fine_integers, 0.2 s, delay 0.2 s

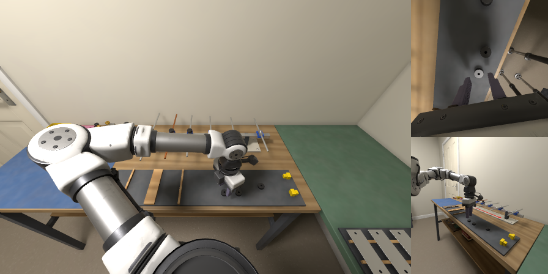R 539 -73 858, 0 0 -100, -87 -49 0, 38. Base. Head 0 42. Camera 254 0 1368, 74 0 -67, 0 -100 0
53942,-7303,85840,27106,-15870,23,3788,0,0,0,15,7313

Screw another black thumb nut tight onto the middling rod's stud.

54173,-7194,82854,27102,-15871,17,3788,1,0,0,18,7312
